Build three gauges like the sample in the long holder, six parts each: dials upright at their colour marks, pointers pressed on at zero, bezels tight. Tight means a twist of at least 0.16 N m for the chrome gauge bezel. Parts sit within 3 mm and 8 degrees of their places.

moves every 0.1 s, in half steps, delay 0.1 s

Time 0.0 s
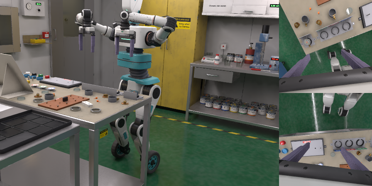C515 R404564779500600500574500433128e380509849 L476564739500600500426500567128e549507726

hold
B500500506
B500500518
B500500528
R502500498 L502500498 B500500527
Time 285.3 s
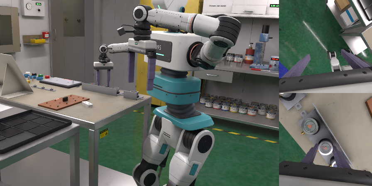C515 R441621737500600500403501474059e515544736 L503564517500600500447500585128e570508484

R500504500500608502500
R502504500500610502500e504508499
R502504500500610500500
R502504500500610500500e502512498
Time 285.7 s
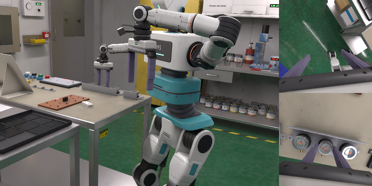C515 R441621737500600500414500552059e516545735 L503564517500600500447500585128e570508484

R502504500500610500500
R502504500500610502500e502512498
R502504500500610500500
R502504500500610500500e502512498
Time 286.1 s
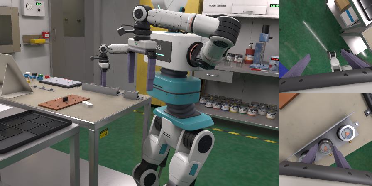C515 R441621737500600500480500598059e516547735 L503564517500600500447500585128e570508484

R502504500502610500500
R502502500502610500500e500512498
R502502500500610500500
R502502500500610500500e498514498
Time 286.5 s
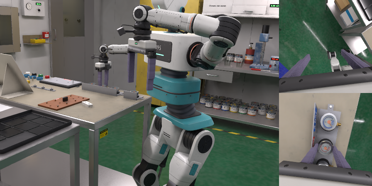C515 R441621737500600500550500586059e516549735 L503564517500600500447500585128e570508484

R502502500500610500500
R502502500500608500500e498512498
R502502500500608500500e501518496
R502502500500604500500
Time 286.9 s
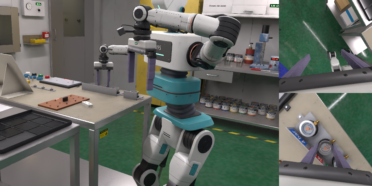C515 R441621737500600500598500521059e516552734 L503564517500600500447500585128e570508484

R500502500500580500500
R500502500500550500500e500510498
R500502500500524500500
hold
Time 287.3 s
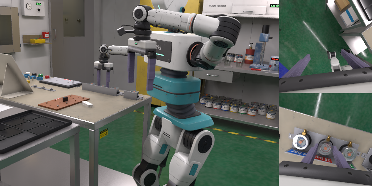C515 R441621737500600500592500460059e516554734 L503564517500600500447500585128e570508484

hold
R500502500500516500500
R500502500500534500500
R500502500500550500500
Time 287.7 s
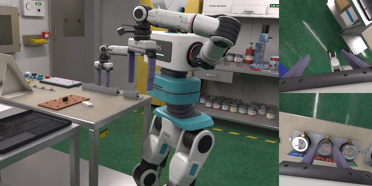C515 R441621737500600500589500454059e516554734 L503564517500600500447500585128e570508484

R500502500500560500500e498510498
R500502500500554500500
R500502500500540500500
R500502500500524500500
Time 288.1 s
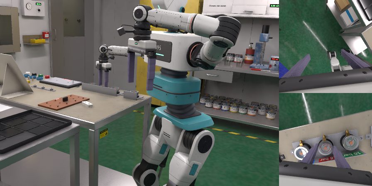C515 R441621737500600500562500422059e516556734 L503564517500600500447500585128e570508484

hold
hold
R500502500500488500500
R500502500500478500510e502506498
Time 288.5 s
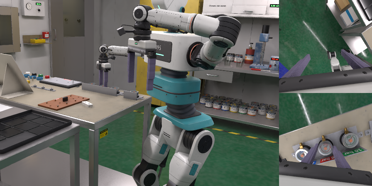C515 R441621737500600500557500418059e516556734 L503564517500600500447500585128e570508484

R500502500500484500508
hold
hold
hold
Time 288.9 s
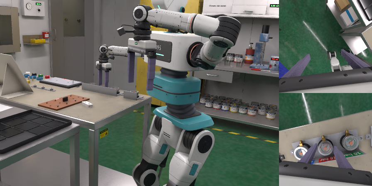C515 R441621737500600500565500424067e516556733 L503564517500600500447500585128e570508484

hold
R500496500
R500482500
R500466498
R500444488
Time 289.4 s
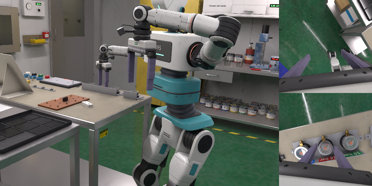C515 R441620737500600500565500424067e516556733 L503564517500600500447500585128e570508484

R500428476500500500540e497466508
R500424457500500500540e496452509
R502430445500500500540e494440509
R503436440498500500540e493432507
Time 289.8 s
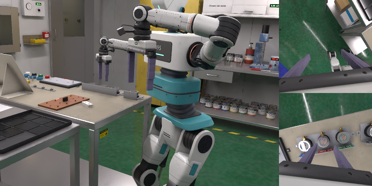C515 R441605732500600501565501424067e516549735 L503564517500600500447500585128e570508484

R501442437498500500540e491436504
R501458449498500500523e492452501 Le500498500
R502474466e492478501
R499486484e494492499
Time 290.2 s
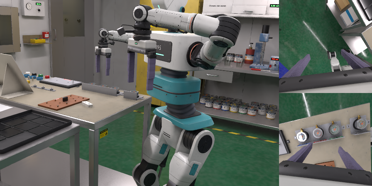C515 R442593719500600500565501424113e515536736 L503564517500600500447500585128e570508484

hold
R500500500
hold
hold
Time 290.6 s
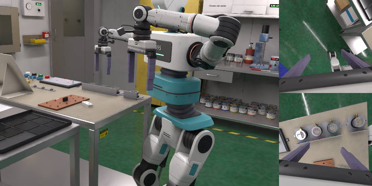C515 R442591717500600500565500424128e514535736 L503564517500600500447500585128e570508484

hold
R500510512500492500460
R500522524500482500460
R499534538500474500460
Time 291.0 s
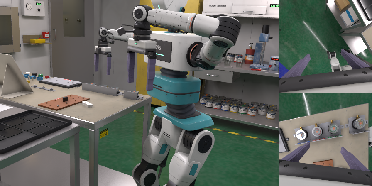C515 R442592718500600500566500425128e514535736 L503564517500600500447500585128e570508484

R499542549502466500500
R498548553502464500460
R498550553500464500474e506510501
R497552548500462500500e504512503
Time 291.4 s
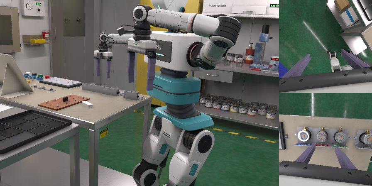C515 R442602729501600500584499446072e516535736 L503564517500600500447500585128e570508484

R498552542502464502500e502510500
R499548526502472502500e500510500 Le500504500
R500538512502482500500
R497522504
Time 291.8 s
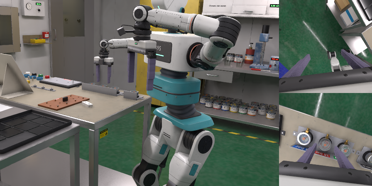C515 R442612736500600500594500466072e516538736 L503564517500600500447500585128e570508484

hold
R500502500
hold
hold
hold
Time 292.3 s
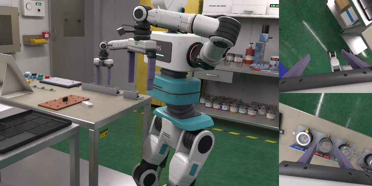C515 R441615737500600500595500469072e516538736 L503564517500600500447500585128e570508484

R502508500
R502518500
R500524502
R500522502
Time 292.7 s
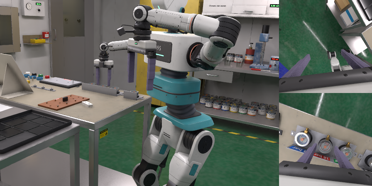C515 R441618737500600500595500469072e516538736 L503564517500600500447500585128e570508484

R500514500
R500506500
hold
hold
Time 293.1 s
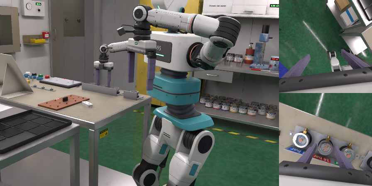C515 R441621737500600500595500469072e515539736 L503564517500600500447500585128e570508484

R500500500500500500477
hold
hold
hold
hold
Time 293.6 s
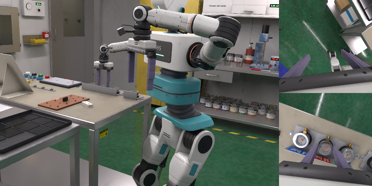C515 R441621737500600500595500469059e515539736 L503564517500600500447500585128e570508484

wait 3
R500500500500516500500
R500500498500530500500e502506500 Le500500498
R500500498500528500500
R502500498498522500500
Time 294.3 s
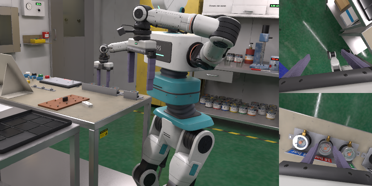C515 R441621737500600500592500461059e515539736 L503564517500600500447500585128e570508484

R502500500498530500500
R502500502500536500500
R502500500500526500500
hold
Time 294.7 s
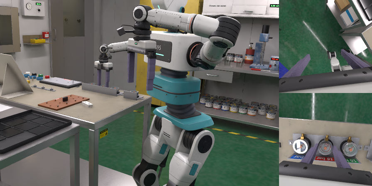C515 R441621737500600500581500442060e515539736 L503564517500600500447500585128e570508484

hold
R502500500500488500500
R502500500500478500510e500504500
R500500500500484500508
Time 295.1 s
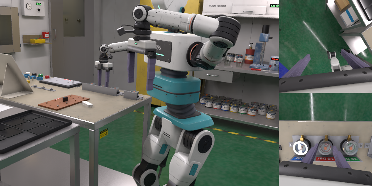C515 R441621737500600500580500440059e515539736 L503564517500600500447500585128e570508484

hold
hold
hold
hold
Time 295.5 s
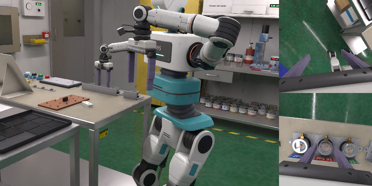C515 R441621737500600500585500447067e516539736 L503564517500600500447500585128e570508484

hold
R500492500
R500482500
R500478500
R500478500
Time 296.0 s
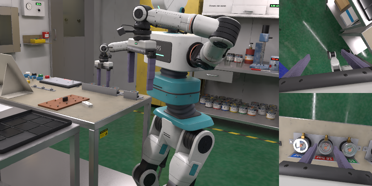C515 R441619737500600500585500447067e516539736 L503564517500600500447500585128e570508484

hold
R500496500
hold
R500500500500500500460
R500500500500500500460
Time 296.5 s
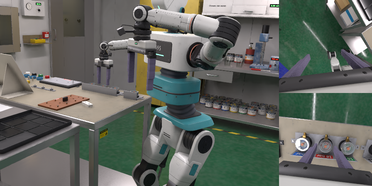C515 R441616737500600500585500447067e516538736 L503564517500600500447500585128e570508484

R500500500500500500460
hold
R500500500500500500463
hold
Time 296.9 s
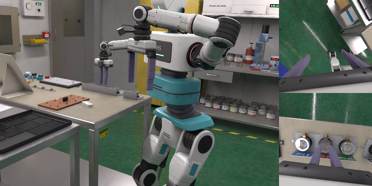C515 R441616737500600500585500447028e516538736 L503564517500600500447500585128e570508484

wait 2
R500502500
R500506500
R500508500
R498508500
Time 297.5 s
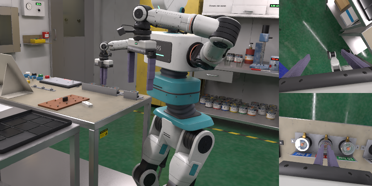C515 R442616737500600500585500447013e516538736 L503564517500600500447500585128e570508484

R498506500
R500504500
hold
hold
R500504500500496500500
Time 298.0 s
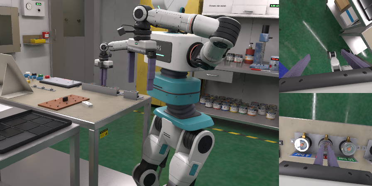C515 R441617737500600500585500447013e516538736 L503564517500600500447500585128e570508484

R500504500500492500500
R502504500500488500500e500506500 Le500500498
R502504500500484500500
R502504500500482500500
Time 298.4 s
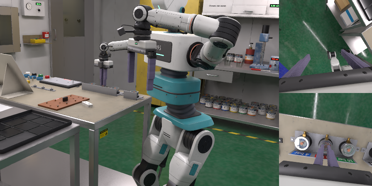C515 R441617737500600500588500453013e516539736 L503564517500600500447500585128e570508484

R502504502500482500500
R500504502500482500500
R500504502500482498500
R502504500500486498500
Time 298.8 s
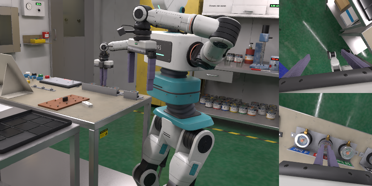C515 R441617737500600500593500464013e516538736 L503564517500600500447500585128e570508484

R502504500500490500500
hold
hold
R502494500
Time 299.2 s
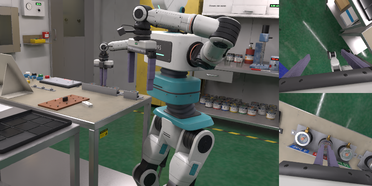C515 R441617737500600500596500472013e516538736 L503564517500600500447500585128e570508484

R502484500e502502500
R500472498e504502499 Le502494502
R499462494500500500540e502496500
R499448482500500500540e504490501
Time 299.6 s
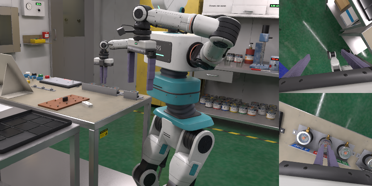C515 R441613737500600500596500471013e516538736 L503563517500600500447500585128e570508484

R503436464500500500540e504492501
R503430452500500500540e500492502
R502430445500500500540e492490501 Le500498502
R502434443500500498540e488490500
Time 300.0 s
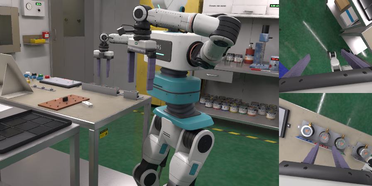C515 R442599728499600500596501471053e517536736 L503564517500600500447500585128e570507484

R502438447500500498540e486480499
R500452457498500500540e488474500
R501468472498500500531e490480500 Le498498498
R501486486
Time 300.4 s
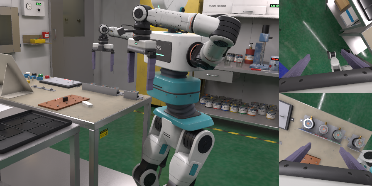C515 R442586718499600500596501471126e515533736 L503563517500600500447500585128e570507484

hold
hold
hold
hold
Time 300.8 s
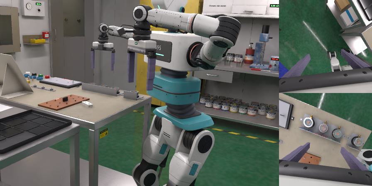C515 R442586717500600500596500471127e514531736 L503564517500600500447500585128e570508484

hold
hold
hold
hold
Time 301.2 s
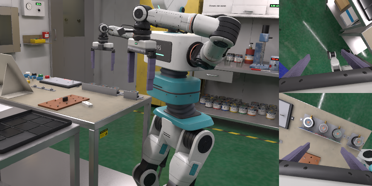C515 R442586717500600500596500471127e514531736 L503564517500600500447500585128e570508484

hold
hold
hold
hold
